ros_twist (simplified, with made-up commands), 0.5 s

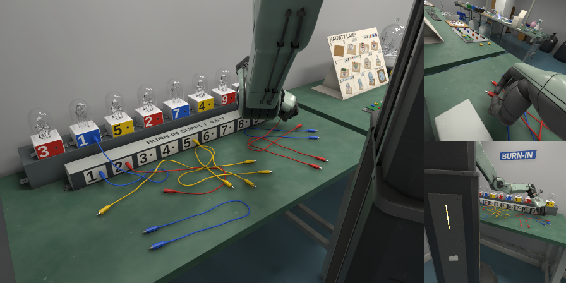R 171 -657 36, 1 -36 -93, -100 -1 -1, 0, tips 23 43 127, 25 67 130, 8 54 75, -14 52 66. Base. Camera 9 427 554, 34 -79 -51, -92 -39 0

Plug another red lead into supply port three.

twist: {linear: {x: 0.092, y: 0.174, z: 0.036}, angular: {x: 0.02, y: 0.01, z: 0.37}}
gripper: {position: 0.000}
thumb: {thumb_x: 0.003, thumb_y: 0.017, thumb_z: -0.010}
index: {index_x: 0.004, index_y: -0.015, index_z: -0.012}
middle: {middle_x: 0.000, middle_y: 0.001, middle_z: 0.001}
ring: {ring_x: 0.000, ring_y: 0.000, ring_z: 0.002}
cmd_vel: {linear: {x: 0.000, y: 0.000}, angular: {z: 0.000}}
